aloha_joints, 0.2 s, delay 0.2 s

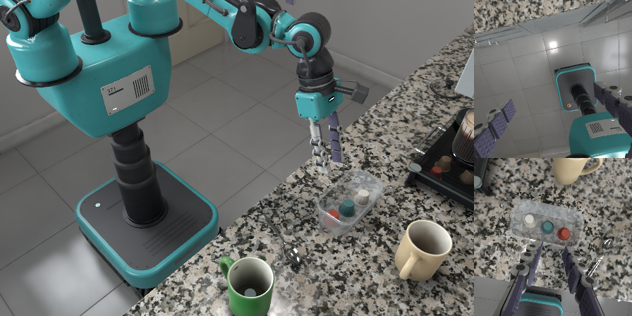R joints -19 56 112 -8 70 21, 782 54 1049, 36 0 -93, 0 -100 0, 35. L joints 1 7 104 0 90 -1, 496 191 1224, 0 0 -100, 0 -100 0, 116. Torso joints 263. Camera 1052 -493 1620, -50 51 -70, 72 70 -1
[0.026, 0.125, 1.815, -0.001, 1.568, -0.026, 1.00, -0.340, 0.970, 1.949, -0.135, 1.218, 0.366, 0.30, 0.263]

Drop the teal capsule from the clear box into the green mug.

[0.026, 0.124, 1.815, 0.000, 1.569, -0.026, 1.00, -0.348, 1.111, 1.951, -0.138, 1.207, 0.376, 0.30, 0.263]
